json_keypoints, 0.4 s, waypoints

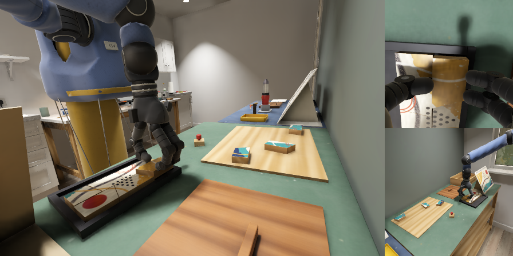R 647 -431 44, 1 0 -100, 98 -21 1, 42, tips 0 -33 159, 15 32 161, -15 32 161. Camera 929 -769 242, -43 87 -25, 90 42 -7
{"arm": {"points": [645.7, -430.5, 163.5, 617.1, -424.3, 43.1, 677.6, -437.3, 44.0], "thumb": [0.0, -32.7, 159.0], "index": [15.2, 31.8, 160.7], "middle": [-15.2, 31.7, 160.8]}}

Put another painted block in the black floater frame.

{"arm": {"points": [646.4, -430.0, 154.0, 624.9, -425.3, 33.7, 671.2, -435.2, 34.4], "thumb": [0.0, -25.7, 156.0], "index": [15.2, 25.8, 158.6], "middle": [-15.2, 25.8, 158.7]}}
